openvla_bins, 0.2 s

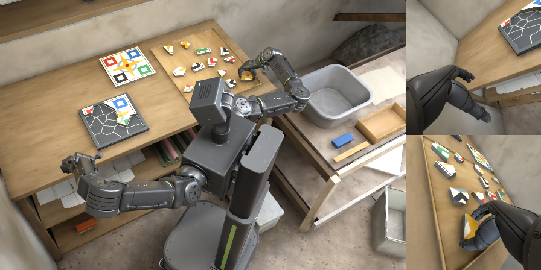R 224 -296 2059, -6 60 80, -94 -31 16, 50, tips 13 6 105, 19 68 106, 5 69 105, -9 34 51, -18 33 46. L -495 143 1579, -5 59 81, 78 53 -34, 79, tips 13 7 104, 20 -85 106, 5 -85 105, -8 -34 55, -18 -33 50. Base. Camera 1492, 6 -59 -80

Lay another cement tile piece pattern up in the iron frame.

126 122 118 128 128 128 110 128 128 128 128 128 128 128 128 128 128 128 128 128 128 127 128 128 128 128 128 128 250 128 128 128 128 128 128 128 128 128 128 128 128 128 128 128 128 128 128
